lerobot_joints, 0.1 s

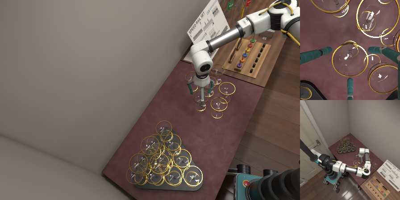R joints 66 78 -84 102 -99 74 45, 423 -400 120, 0 0 -100, -94 33 0, 98, tips 0 -55 200, 48 28 200, -48 28 200. Torso joints 413. Base. Camera 388 194 1069, 29 -47 -83, -95 -23 -20
{"j1.pos": 66.1, "j2.pos": 77.5, "j3.pos": -83.6, "j4.pos": 101.8, "j5.pos": -99.3, "j6.pos": 73.9, "j7.pos": 44.8, "grip.pos": 56, "thumb_x.pos": 0.0, "thumb_y.pos": -55.5, "thumb_z.pos": 199.7, "index_x.pos": 47.8, "index_y.pos": 27.8, "index_z.pos": 199.6, "middle_x.pos": -47.8, "middle_y.pos": 27.9, "middle_z.pos": 199.6, "t1.pos": 412.9, "forward.pos": 0.0, "left.pos": 0.0, "turn_left.pos": 0.0}

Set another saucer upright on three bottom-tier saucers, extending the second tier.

{"j1.pos": 65.7, "j2.pos": 77.4, "j3.pos": -83.8, "j4.pos": 101.7, "j5.pos": -99.6, "j6.pos": 73.2, "j7.pos": 44.9, "grip.pos": 56, "thumb_x.pos": 0.0, "thumb_y.pos": -55.7, "thumb_z.pos": 199.7, "index_x.pos": 48.0, "index_y.pos": 28.0, "index_z.pos": 199.6, "middle_x.pos": -48.1, "middle_y.pos": 28.0, "middle_z.pos": 199.6, "t1.pos": 412.9, "forward.pos": -0.1, "left.pos": -0.2, "turn_left.pos": 0.0}
